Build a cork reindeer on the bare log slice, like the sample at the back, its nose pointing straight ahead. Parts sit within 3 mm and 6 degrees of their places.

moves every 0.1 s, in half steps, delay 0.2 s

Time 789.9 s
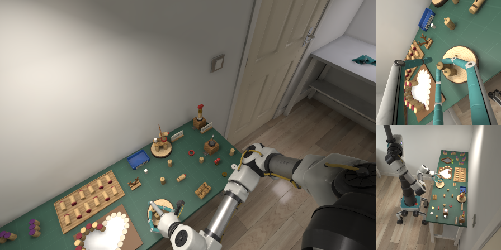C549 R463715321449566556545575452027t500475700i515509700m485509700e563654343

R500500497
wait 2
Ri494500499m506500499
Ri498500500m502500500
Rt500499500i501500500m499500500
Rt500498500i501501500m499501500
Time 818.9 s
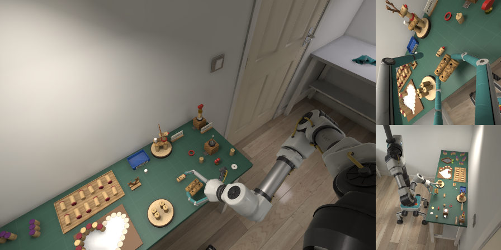C549 R500704344450571550549571449082t500448700i539523700m460522700e605631359

R384484435
R391494431
R402496431e383542468
R419498436
R438498446
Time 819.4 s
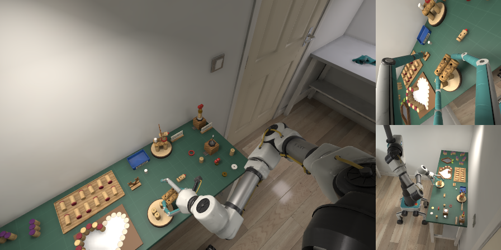C549 R476701331452571551548571448082t500448700i539523700m460522700e577644354

R460506463500500500500
R480512480
hold
hold
R500500497
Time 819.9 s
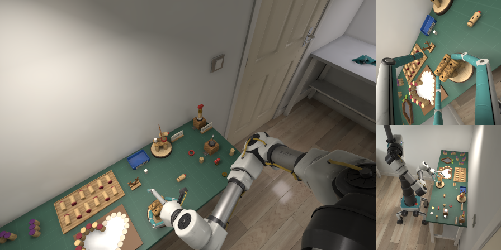C549 R467702324452571552548571448082t500448700i539523700m460522700e566648350

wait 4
R500500497
R501504499500500497500
R501510499499500496500
R500512497
R499512499
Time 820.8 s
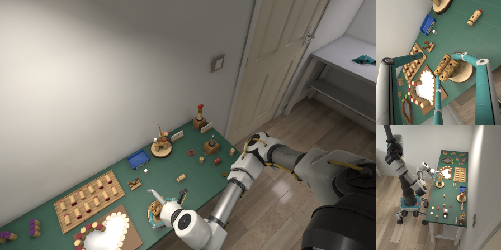C549 R468703324452571551549570448082t500448700i539523700m460522700e566648350

R500512497
hold
hold
hold
hold
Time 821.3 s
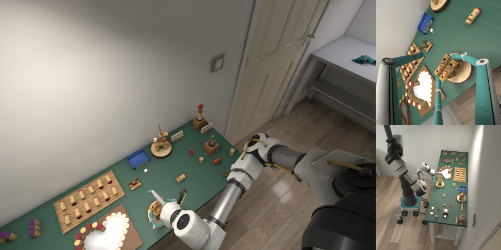C549 R468706324453572551550569448082t500448700i539523700m460522700e566648350

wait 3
R500500497
R499506499
R499510499
R499510496
R500506497
R500502497
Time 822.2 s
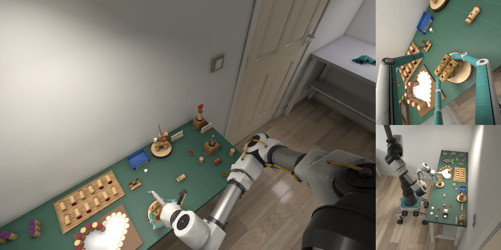C549 R467708324453572551550569448082t500448700i539523700m460522700e566649349

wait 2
Ri494499500m506499500
Ri499500500m501500500
Rt500499500i501500500m499500500
Rt500498500i501501500m499501500
Rt500497500i502501500m498501500
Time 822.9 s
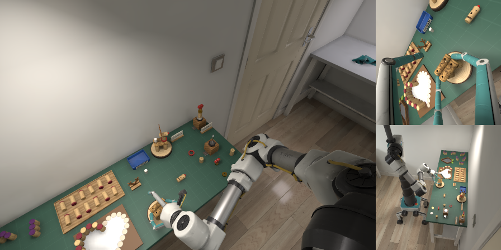C549 R467708324453572551550569448087t500445700i541524700m458523700e566649349

Rt500497500i502502500m498502500
Rt500499500
R500494497t500501500i504503500m496503500
R500474497t500503500
R499452501t500502500
R490438521501498501500
R479440547503496503500
R466458579504492504500
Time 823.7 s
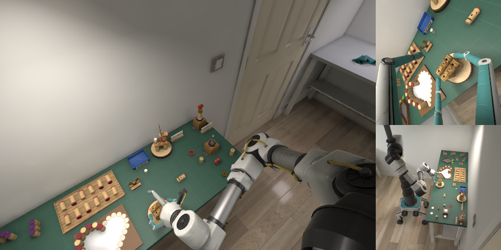C549 R467703325453572551550569448092t500447700i545527700m454526700e566647351

R458478602504488504500
R454492615504486507500
R451496617504484507500
R452498619506484508500
R452498616506484508500
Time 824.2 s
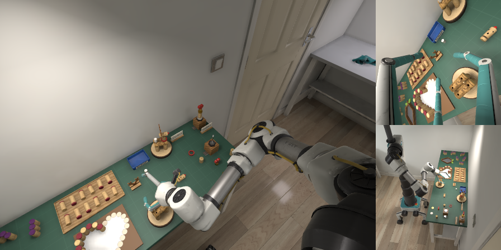C549 R459697344447569549551572453093t500447700i545527700m454526700e572636360

R456500609504486507500e521456527
R461500596503488506500
R469510576503490503500
R479522552
R489520528501496501500
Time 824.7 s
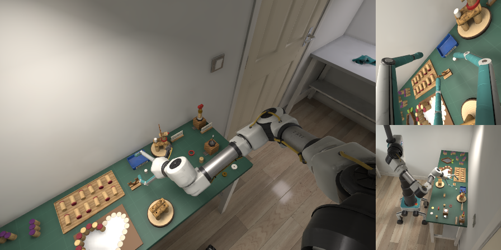C549 R449697368439565545552576461093t500447700i545527700m454526700e576628365

hold
hold
R500498497
hold
hold
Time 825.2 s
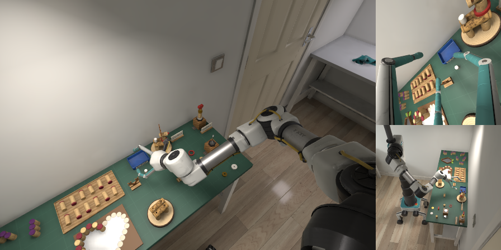C549 R447700373437564544552577463093t500447700i545527700m454526700e576628365

hold
R499506496t500505500i496497500m505498500
R496514496t500511500i491494500m510495500
R496520496t500512500i490494500m510494500
R497522497t500512500i490494500m510494500
R500522497t500512500i489494500m511494500
R500522497t500512500i489494500m511494500
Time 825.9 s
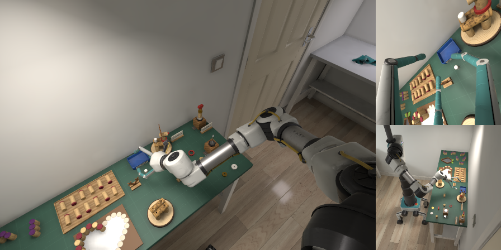C549 R446703373437564544552577463071t500458700i537521700m463521700e575630364

R500522497t500512500i489494500m511494500
R500522497t500502499i497498499m502499499
R500522497t500506499i492495498m508496498
R500524497t500503500i497498500m502499500
R500534497i496498501m503498501
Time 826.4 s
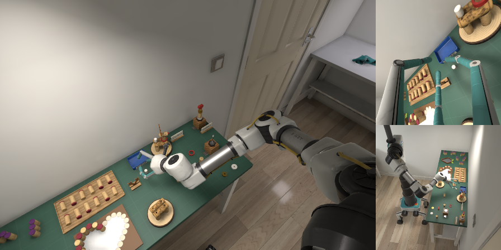C549 R446708373437564544552577463042t500472699i523514700m476514699e574633362

R500550497t500500501i500500501m500500501
R500564497t500505499i493496498m507496498
R500572497t500502500i499500500m502499500
R501564499t500504499i495497499m504497499
R500548497t500499501i503502501m498501501
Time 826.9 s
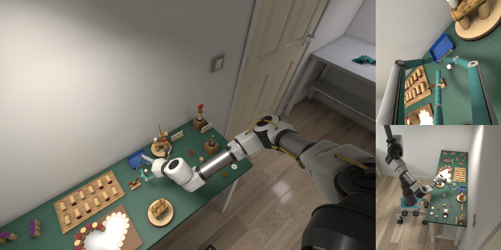C549 R446720373437564544552577463026t500479699i516509699m483510698e573638359

R500526497t500499500
hold
R500502497
hold
hold
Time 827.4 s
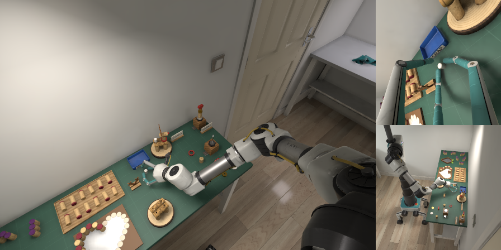C549 R446727373437564544552577463030t500478699i519511700m482510699e572642356

hold
hold
Ri497498501m503498501
hold
Ri496498500
Ri495497499m505497499
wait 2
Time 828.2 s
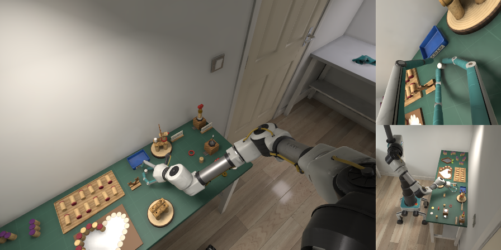C549 R446727373437564544552577463025t500478699i515509700m485509700e572642356

Ri497498500m503499500
Ri495498499m505499499
hold
Ri494499499m506500499
Ri493500498
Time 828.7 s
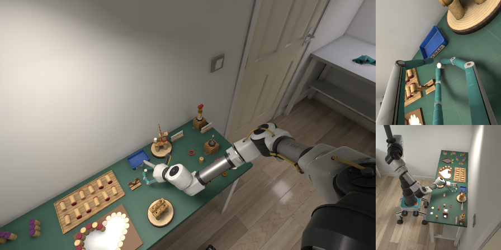C549 R446727373437564544552577463020t500478699i513506700m487507700e572642356

Rm507500498
hold
hold
R501476496
R501454493501498499500
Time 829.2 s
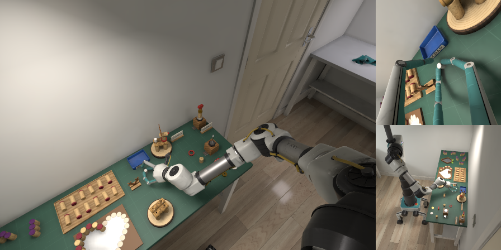C549 R446727373437564544552577463020t500478699i512507700m488507700e572642356

R506426483
R511412469500496500500
R518404448
R527408428500496500500
R531418409
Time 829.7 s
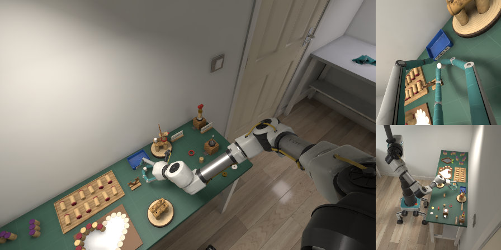C549 R448713369437564543553577464020t500478699i512507700m488507700e575636360

R537434398501496499500e517488508
R538450388500494500500
R541464385
R542478381500494500500
R544490380
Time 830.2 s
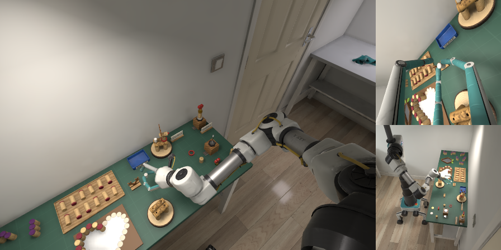C549 R454700350435564541554577465020t500478699i512507700m488507700e578634361

R539494387501496501500
R537498395
R531498412500498500500
R524500428
R514508455
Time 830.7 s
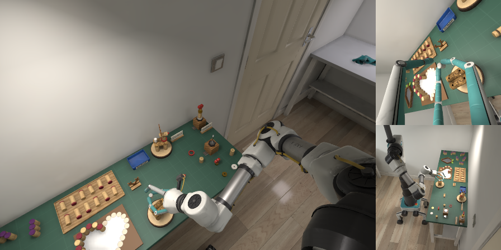C549 R463698326434564539555577467020t500478699i512507700m488507700e577643355

R507512476
R503512492
hold
hold
hold
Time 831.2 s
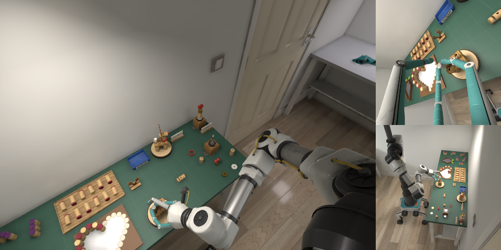C549 R465700318434564539555577467020t500478699i512507700m488507700e577646353

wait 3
R499500499
R496504499
R496508499
R497510497
R500512497
R500512497
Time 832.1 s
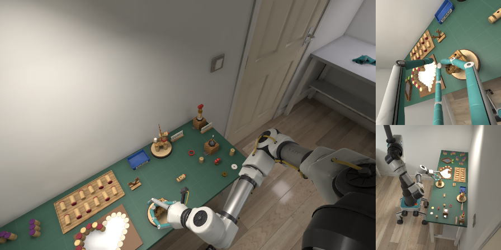C549 R465701319434564539555577467020t500478699i512507700m488507700e576646352

hold
hold
hold
hold
hold
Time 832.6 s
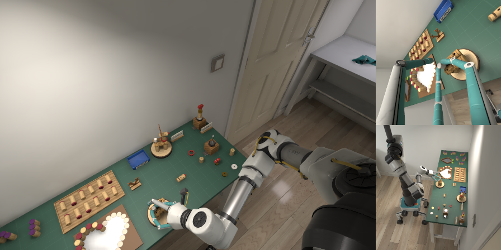C549 R465703319434564539555577467020t500478699i512507700m488507700e577647352

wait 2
R500500497
R500504497
R500508497
R500510497
R500508497
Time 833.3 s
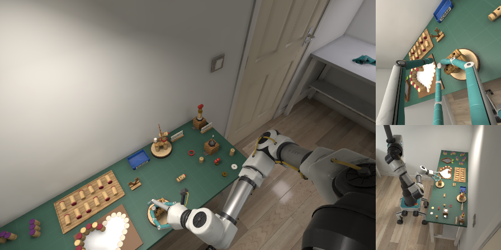C549 R465704319434564539555577467020t500478699i512507700m488507700e577647352

hold
hold
hold
Ri499500500m501499500
Rm501500500
Ri501500500m500501500
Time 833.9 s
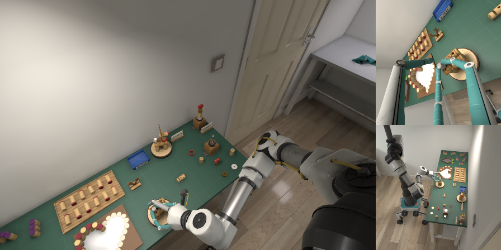C549 R465705318434564539555577467021t500478699i512507700m488507700e577647352

Rt500498500i501501500m499501500
Rt500497500i501501500m499501500
Rt500496500i502502500m498501500
Rt500499500
R500494497t500501500i504502499m496502499
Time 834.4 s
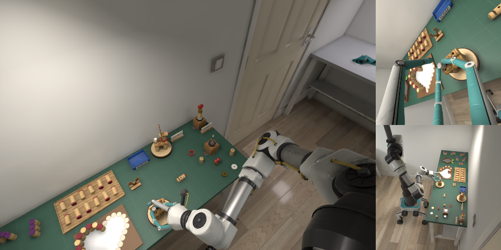C549 R465705318434564539555577467025t500476699i514508700m486508700e577647352

R500474497t500503500i504502499m496503499e499486513
R503454500t500503500
R514446517500504500500m498501500
R531450540500508500500
R551468565501516499500
